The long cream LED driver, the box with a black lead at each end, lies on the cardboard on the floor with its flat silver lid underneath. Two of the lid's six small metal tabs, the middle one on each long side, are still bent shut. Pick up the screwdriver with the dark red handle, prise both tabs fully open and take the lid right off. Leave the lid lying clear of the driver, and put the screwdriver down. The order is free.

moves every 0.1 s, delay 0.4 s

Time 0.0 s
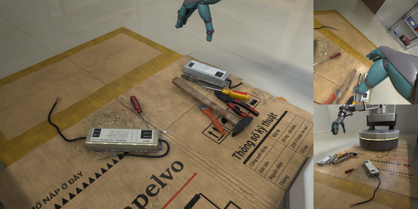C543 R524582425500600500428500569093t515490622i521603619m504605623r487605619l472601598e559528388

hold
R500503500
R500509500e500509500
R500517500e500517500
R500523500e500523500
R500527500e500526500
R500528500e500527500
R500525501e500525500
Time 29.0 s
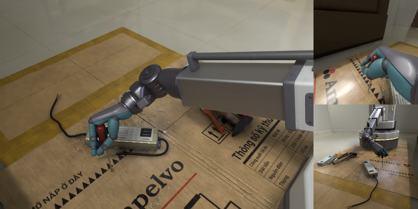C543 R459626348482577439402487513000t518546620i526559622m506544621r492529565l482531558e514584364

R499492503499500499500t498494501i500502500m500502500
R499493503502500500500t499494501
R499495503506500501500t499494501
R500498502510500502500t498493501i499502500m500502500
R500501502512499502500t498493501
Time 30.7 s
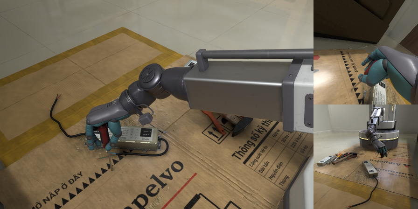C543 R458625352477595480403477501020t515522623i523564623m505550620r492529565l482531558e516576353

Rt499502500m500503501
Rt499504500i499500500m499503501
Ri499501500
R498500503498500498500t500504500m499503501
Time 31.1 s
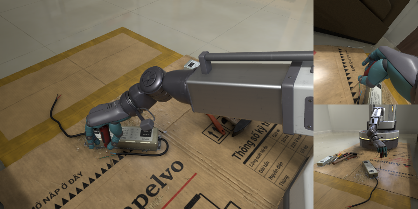C543 R458625353476596486403476500026t514518623i522564623m505553621r492529565l482531558e517576351

R496500505496500497500t500504500
R495500506495500497500
R496500506496500497500
R498500504497500498500t499499500
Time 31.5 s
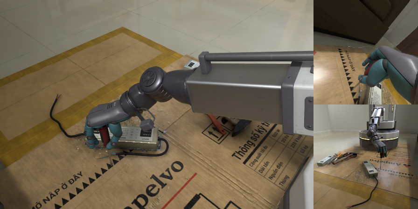C543 R458625353477596485403476500024t514521623i521564623m504556622r492529565l482531558e516575351

Rt499496500
hold
Rt499497499
R500503500t500500499
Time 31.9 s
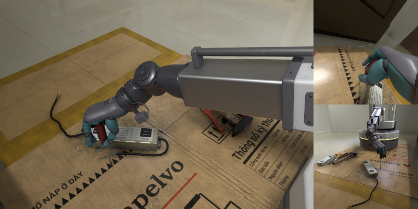C543 R457625355481596480402481501022t514524623i521565623m504558623r492529565l482531558e513575355

R500506500t500502499
R501508500
R501507500
hold
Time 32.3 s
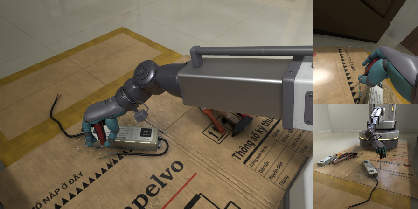C543 R457625355481596480402481501026t513520622i521565623m504558623r492529565l482531558e513575355

R501504500
Rm499500500
Ri500499500
Ri500501500
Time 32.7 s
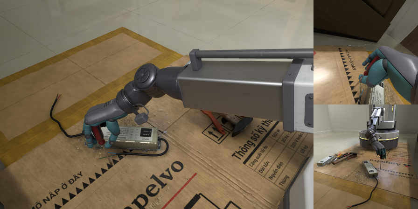C543 R457627355480596480402480501024t514522622i521565623m504558623r492529565l482531558e513577355

R501507499
R501510499m501500500
R501511499i500499500
Ri500495500m502501500
Ri500492499
hold
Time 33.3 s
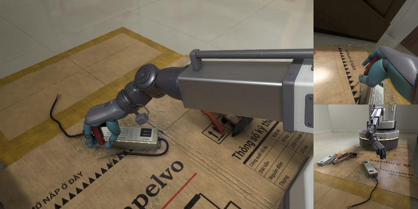C543 R457627355480596480402480502025t514522622i521566623m503558623r492529565l482531558e514577355

Ri500488497
Ri500488497m499499500
Ri500491497
hold
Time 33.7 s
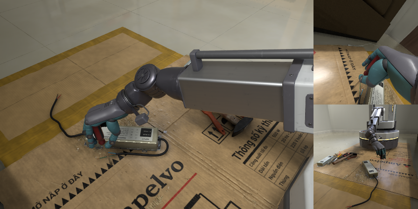C543 R457627355480596480402480501023t514522622i521562623m505558623r492529565l482531558e514577355

hold
Ri499496499
Ri499495498
Ri499494498
